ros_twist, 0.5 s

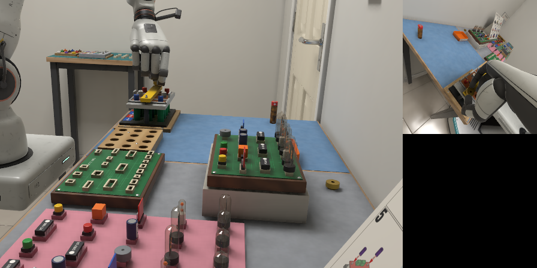R 374 357 87, -1 1 -100, 39 -92 -1, 12, tips 24 42 154, 25 90 156, 9 61 105, -14 57 94, -30 55 84. Base. Camera 610 -862 338, -8 95 -31, 100 9 4

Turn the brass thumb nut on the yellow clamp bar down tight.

twist: {linear: {x: 0.002, y: -0.001, z: 0.001}, angular: {x: 0.00, y: 0.00, z: 1.90}}
gripper: {position: 0.012}
thumb: {thumb_x: 0.000, thumb_y: 0.000, thumb_z: 0.000}
index: {index_x: 0.000, index_y: 0.000, index_z: 0.000}
middle: {middle_x: 0.000, middle_y: 0.000, middle_z: 0.000}
ring: {ring_x: 0.000, ring_y: 0.000, ring_z: 0.000}
little: {little_x: 0.000, little_y: 0.000, little_z: 0.000}
cmd_vel: {linear: {x: 0.000, y: 0.000}, angular: {z: 0.000}}
